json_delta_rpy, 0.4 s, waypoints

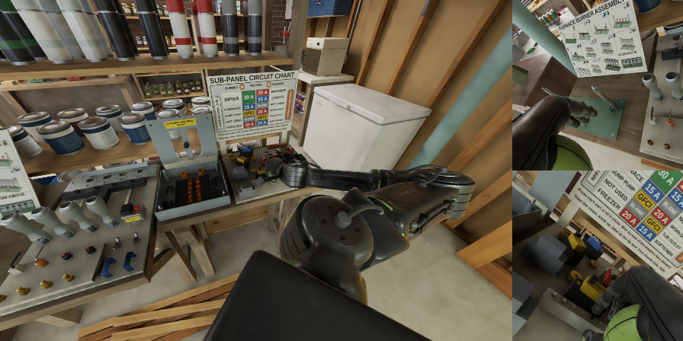R 267 -555 881, 25 -24 -94, 68 -65 34, 10, tips 15 29 124, 15 64 125, 7 44 74, -10 40 66, -21 39 59. L 573 137 1146, 0 0 -100, -100 0 0, 96, tips 15 12 123, 21 -106 124, 4 -106 125, -13 -107 122, -28 -104 102. Base. Head -61 40. Camera 62 -76 1355, 37 -67 -64, -88 -48 0

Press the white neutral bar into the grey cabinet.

{"right": {"position": {"x": 5.4, "y": -5.0, "z": -11.9}, "rotation": {"roll": -0.1, "pitch": 0.0, "yaw": 0.0}, "grip": 0.04, "thumb": {"thumb_x": 0.0, "thumb_y": 6.0, "thumb_z": 0.0}, "index": {"index_x": 0.0, "index_y": -1.8, "index_z": 0.1}, "middle": {"middle_x": 0.0, "middle_y": -0.1, "middle_z": 0.0}, "little": {"little_x": 0.3, "little_y": 0.0, "little_z": 0.0}}, "left": {"position": {"x": 0.0, "y": 0.2, "z": -0.2}}, "base": {"forward": -0.2, "left": -0.1, "turn_left": 0.0}}
